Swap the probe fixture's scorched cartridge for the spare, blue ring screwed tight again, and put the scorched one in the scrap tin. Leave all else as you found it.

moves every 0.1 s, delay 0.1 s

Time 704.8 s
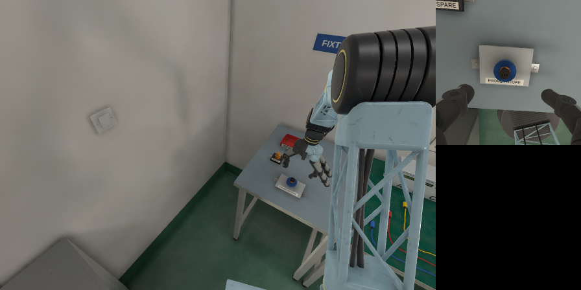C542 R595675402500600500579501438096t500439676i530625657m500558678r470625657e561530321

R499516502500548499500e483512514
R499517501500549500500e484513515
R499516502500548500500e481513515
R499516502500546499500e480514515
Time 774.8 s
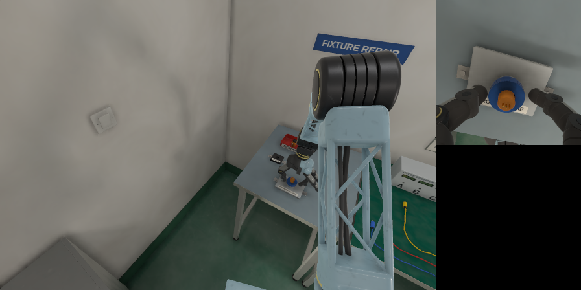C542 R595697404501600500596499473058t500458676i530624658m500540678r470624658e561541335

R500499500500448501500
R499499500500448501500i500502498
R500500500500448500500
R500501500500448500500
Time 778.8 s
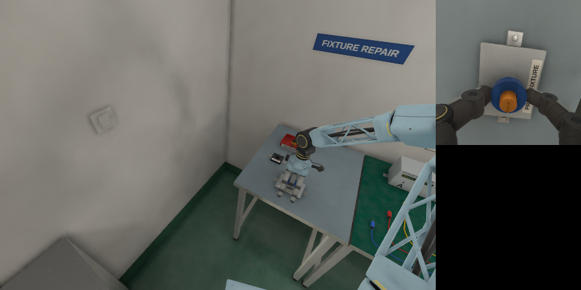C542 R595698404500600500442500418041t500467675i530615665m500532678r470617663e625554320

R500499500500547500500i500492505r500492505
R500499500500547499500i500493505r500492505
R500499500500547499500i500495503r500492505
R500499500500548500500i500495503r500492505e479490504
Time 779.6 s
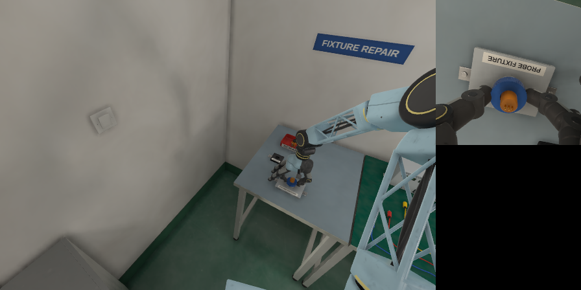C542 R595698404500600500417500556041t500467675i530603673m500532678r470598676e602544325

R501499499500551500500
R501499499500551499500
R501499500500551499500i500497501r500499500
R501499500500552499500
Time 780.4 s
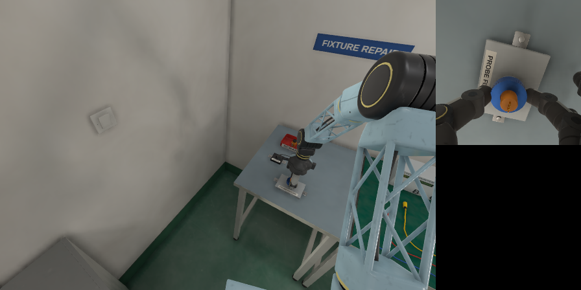C542 R594698404500600501556500583041t500467676i530596676m500531678r470594676e581540330

R501499499500551499500
R502499499500552500500
R502499499500552500500
R501499499500552499500
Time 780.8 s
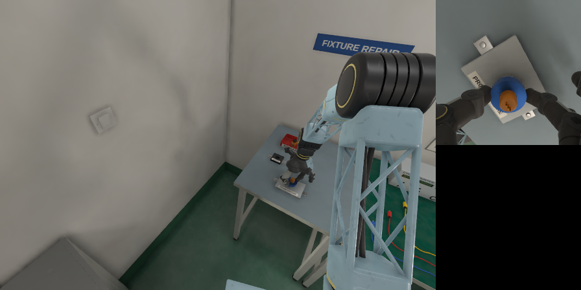C542 R595698404500600501598500519041t500466676i530595676m500531678r470594676e571540333

R501499499500551499500
R501499499500550499500
R502499499500541500500
R501499499500530500500
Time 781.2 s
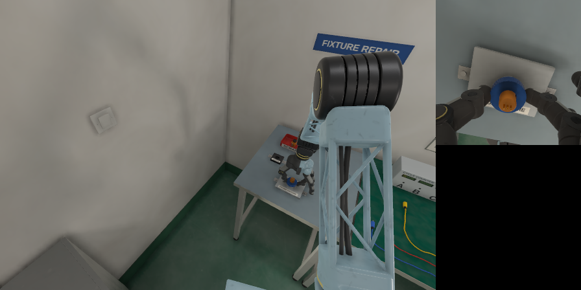C542 R594698404500600501589500455041t500466676i530595676m500531678r470594676e562541335

R502499499500524499500
R501499499499522499500
R501499499499522500500
R502499499500522500500
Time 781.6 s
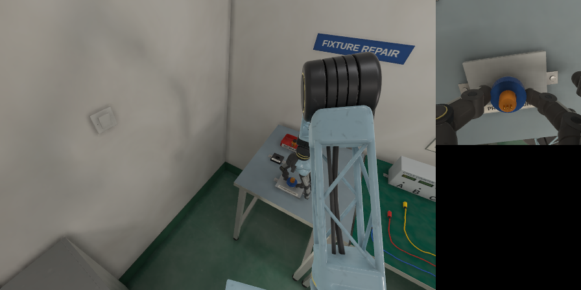C542 R594698404500600500564500423041t500466676i530595676m500531678r470594676e555543336

R502499499500518499500
R500500500500498500500
hold
hold
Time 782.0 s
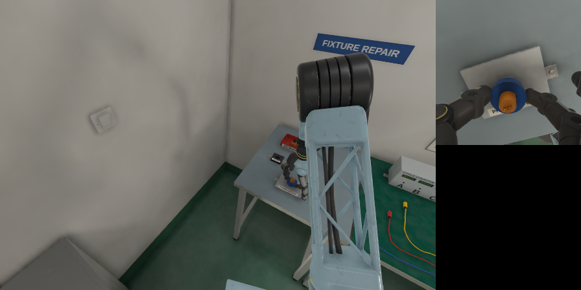C542 R594698404500600501560501420041t500466676i530595676m500531678r470594676e554543337

hold
hold
Rt500522493m500467488
Rt500510497m500486496
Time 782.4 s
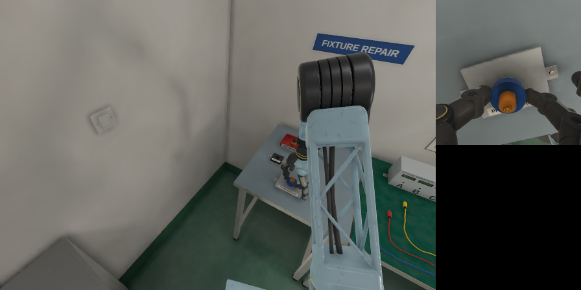C542 R594698404500600501559501419041t500466676i530595676m500531678r470594676e554543337

R500499499500499500500t500499500m500500501
Rm500501500
R500500499500499500500
R500499500t500500499
R500495500500500500500t500498500i500502499m500502500r500502499
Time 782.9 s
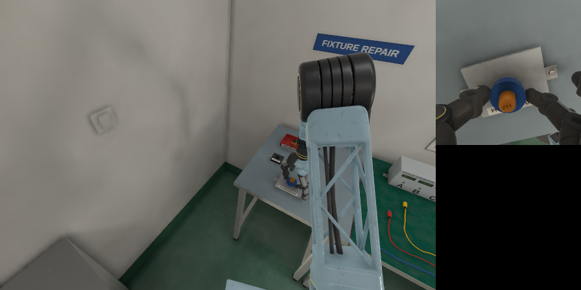C542 R594698404500600501560501420046t500464676i530595676m500533678r470594676e555543336

R500489500500501500500t500495500i500508496m500506500r500509496
R500479499t500491500i500516491m500511500r500519490
R499470498t500489500i500517490m500511500r500517490
R498459495t500488500i500516490m500511500r500516489
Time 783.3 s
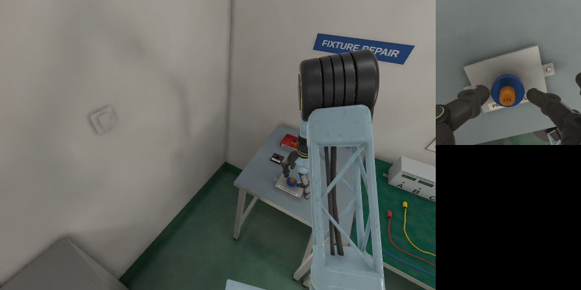C542 R595693404500600501559501420055t500460676i530602672m500538678r470603672e554541334

R497453490t500491500i500513491m500508500r500512491
R496455484499500500500i500511492r500511492
R496462481i500507494
R496472484r500504497
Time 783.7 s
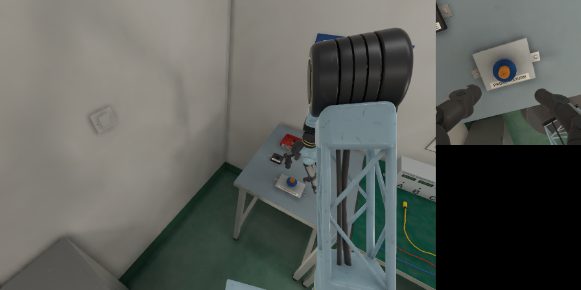C542 R593674400500600501559501419077t500449676i530621661m500549678r470621660e551530321

R497481488
R499492494i500501499
R500498498
hold
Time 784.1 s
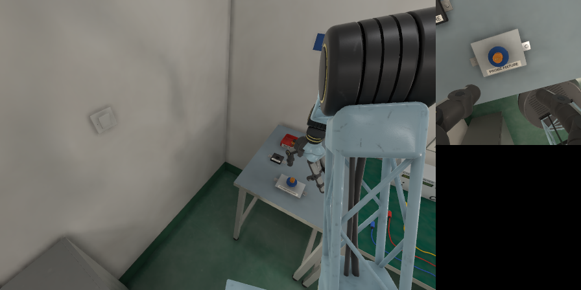C542 R592665394500600501559500419078t500448676i530624657m500550678r470625657e550525313

hold
hold
hold
hold
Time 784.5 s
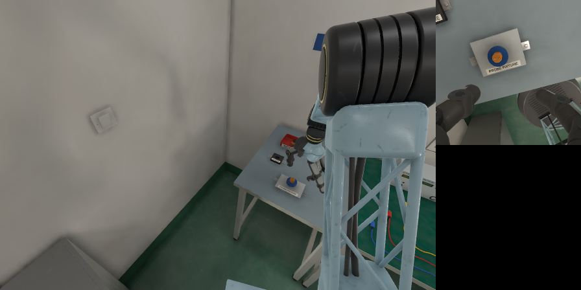C542 R592665394500600500559500419078t500448676i530624657m500550678r470625657e550525313

hold
hold
hold
hold
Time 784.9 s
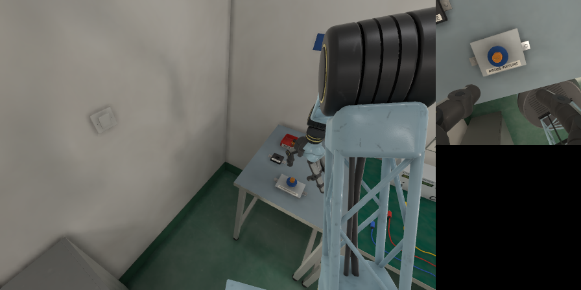C542 R592665394500600500559500419078t500448676i530624657m500550678r470625657e550525313

done
